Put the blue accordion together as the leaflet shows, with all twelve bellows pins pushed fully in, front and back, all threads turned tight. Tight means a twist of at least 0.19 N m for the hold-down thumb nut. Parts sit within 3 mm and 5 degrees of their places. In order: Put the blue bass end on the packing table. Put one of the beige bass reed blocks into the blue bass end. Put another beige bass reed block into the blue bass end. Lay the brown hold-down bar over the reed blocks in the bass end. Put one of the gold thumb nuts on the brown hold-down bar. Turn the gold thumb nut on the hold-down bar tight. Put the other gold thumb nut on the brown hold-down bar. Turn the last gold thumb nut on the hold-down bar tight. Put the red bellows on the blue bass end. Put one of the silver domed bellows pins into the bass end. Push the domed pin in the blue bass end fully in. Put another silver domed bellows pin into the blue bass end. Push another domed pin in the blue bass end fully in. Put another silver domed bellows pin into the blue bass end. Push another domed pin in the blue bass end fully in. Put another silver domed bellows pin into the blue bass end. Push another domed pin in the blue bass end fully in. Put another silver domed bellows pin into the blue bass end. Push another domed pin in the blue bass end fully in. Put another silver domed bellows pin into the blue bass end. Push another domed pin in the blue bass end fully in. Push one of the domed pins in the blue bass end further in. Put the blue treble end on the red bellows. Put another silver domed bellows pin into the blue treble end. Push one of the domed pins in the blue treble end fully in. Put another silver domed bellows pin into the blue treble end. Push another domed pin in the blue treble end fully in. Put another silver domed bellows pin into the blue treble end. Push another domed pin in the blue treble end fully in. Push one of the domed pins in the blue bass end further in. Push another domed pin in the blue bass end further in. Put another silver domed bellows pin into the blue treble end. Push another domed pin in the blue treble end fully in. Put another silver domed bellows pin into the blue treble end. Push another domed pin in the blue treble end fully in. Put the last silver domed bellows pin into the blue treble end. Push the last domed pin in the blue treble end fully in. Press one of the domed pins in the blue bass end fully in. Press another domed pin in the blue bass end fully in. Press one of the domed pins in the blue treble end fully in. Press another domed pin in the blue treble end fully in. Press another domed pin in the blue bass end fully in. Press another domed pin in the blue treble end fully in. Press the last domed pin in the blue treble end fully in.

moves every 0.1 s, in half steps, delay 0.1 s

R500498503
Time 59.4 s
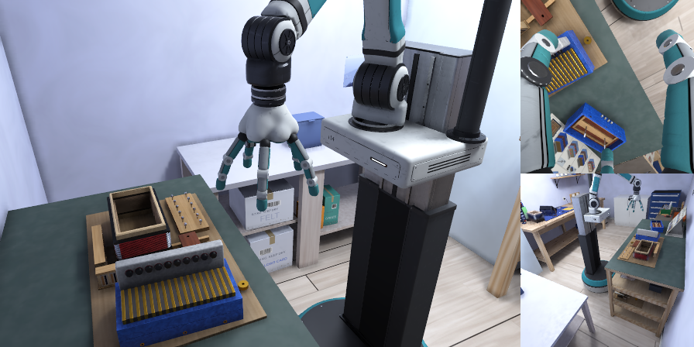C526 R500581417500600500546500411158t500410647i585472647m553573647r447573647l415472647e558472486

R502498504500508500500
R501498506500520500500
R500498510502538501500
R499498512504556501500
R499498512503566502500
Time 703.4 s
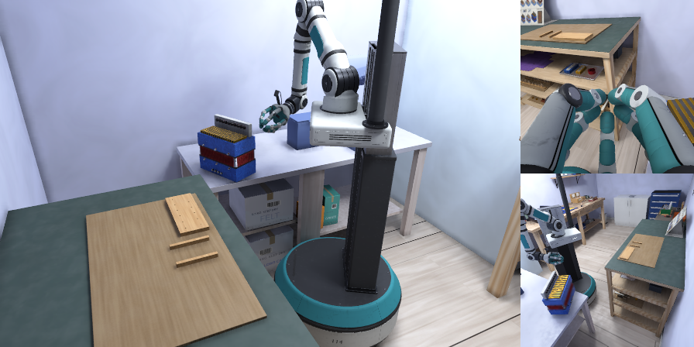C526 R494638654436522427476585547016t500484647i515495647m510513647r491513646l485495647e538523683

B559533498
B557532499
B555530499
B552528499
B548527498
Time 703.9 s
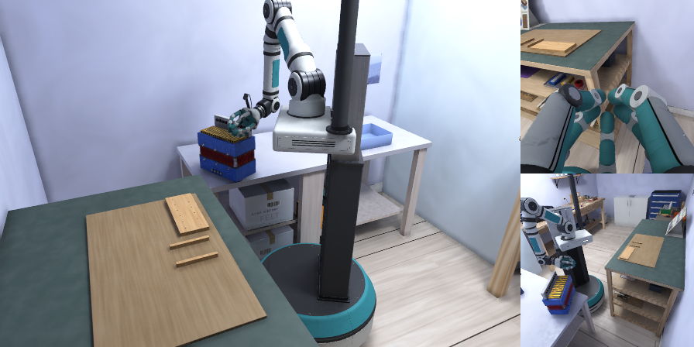C526 R462638642435522427476585547016t500484647i515495647m510513647r491513646l485495647e506523671

B544525498
B540522499
B535519500
B530516499
B524513499
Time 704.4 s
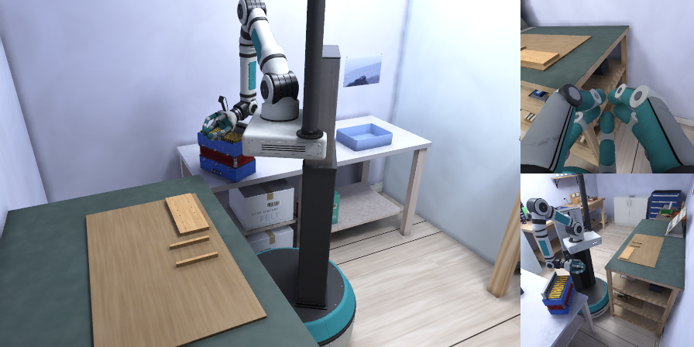C526 R439638633435522427476585548016t500484647i515495647m510513647r491513646l485495647e485523663

B518510500
B511507500
B505503500
hold
hold
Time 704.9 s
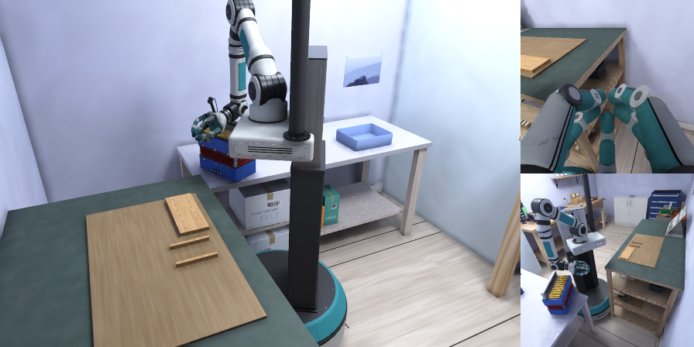C526 R431638631435522427476585548016t500484647i515495647m510513647r491513646l485495647e479523661

hold
hold
R507506483500488500500
R515514464500474500500
R528524444501456498500
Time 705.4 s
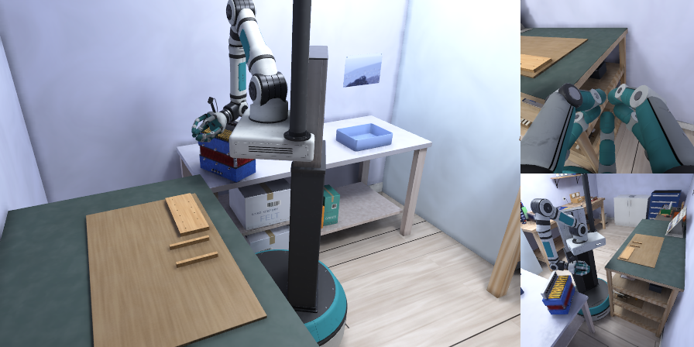C526 R432638630437522425475585547016t500484647i515495647m510513647r491513646l485495647e478524661

R541530431501440498500
R553536432500430497500
R562538441500428497500
R567538454500428500500
R569538465500428500500
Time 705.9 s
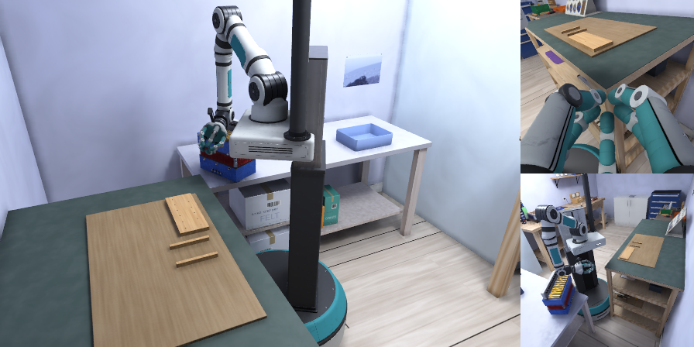C526 R447648612490523403454585525016t500484647i515495647m510513647r491513646l485495647e460534660

R568538480501426498500
R568538494501426498500
R563538508500428497500
R558538519500428497500
R551538531501426498500
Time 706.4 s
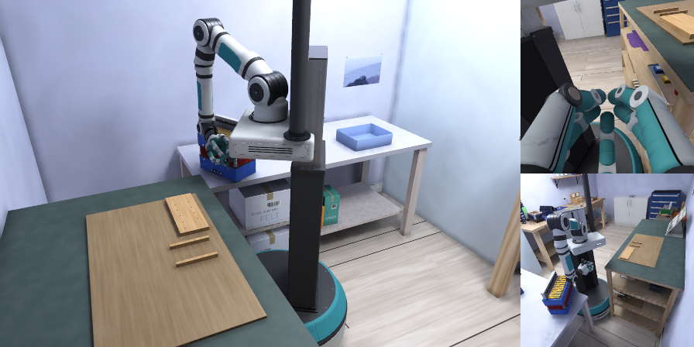C526 R464657609546522414449586494016t500484647i515495647m510513647r491513646l485495647e446542654

R543538540500426500500
R531540546498428499500
R521540554498428499500
R506540561500426500500
R492540563500426500500
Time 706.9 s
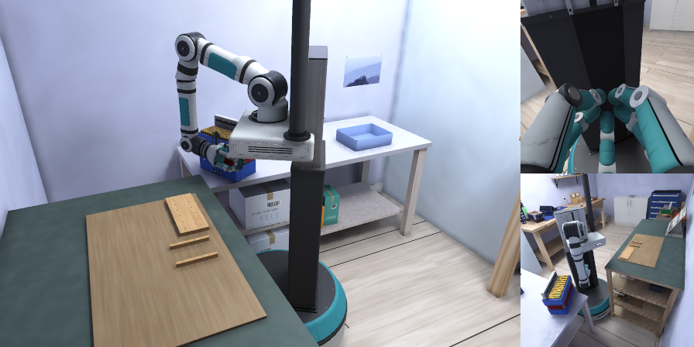C526 R475668623592520466467586461016t500484647i515495647m510513647r491513646l485495647e428556637

R478542563501426498500
R466542562500428497500
R452542557498428499500
R439542552498426499500
R425542543500426500500
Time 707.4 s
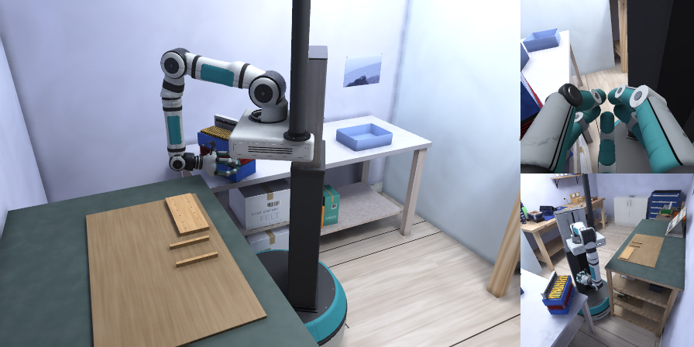C526 R468679640596518523496586449016t500484647i515495647m510513647r491513646l485495647e420566623

R420542536498428499500
R436538535498440499500
R458532534500454500500
R490520532500474500500
R509510526500488500500
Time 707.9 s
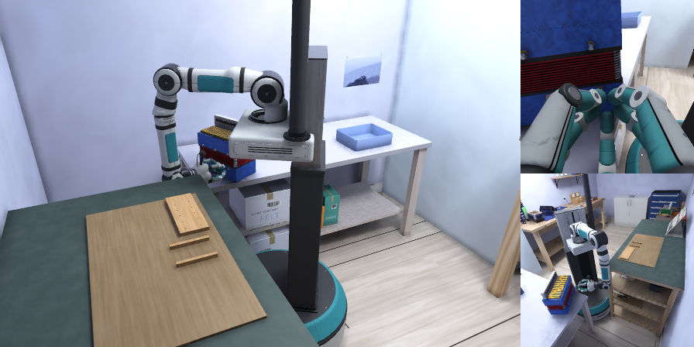C526 R450689652567517573527585455016t500484647i515495647m510513647r491513646l485495647e416578607

R512504518
hold
hold
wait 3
R502500504
hold
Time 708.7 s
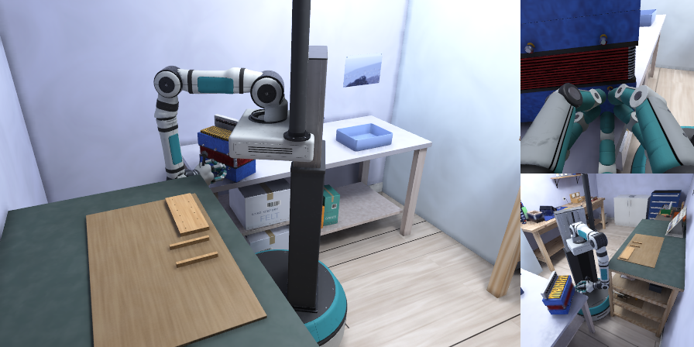C526 R451690655565517574528585456016t500484647i515495647m510513647r491513646l485495647e416578608

R503500502
hold
hold
R509498509
R513498516
R508500516500496500500
